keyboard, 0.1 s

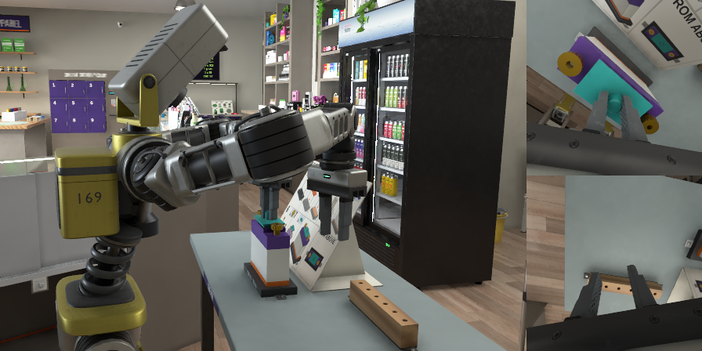R 136 257 938, 0 100 0, -60 0 80, 37. L 17 302 1256, -1 100 -1, 68 0 -73, 18. Base. Camera 479, 0 16 99, 100 -1 0

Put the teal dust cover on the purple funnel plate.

L> f3 x18
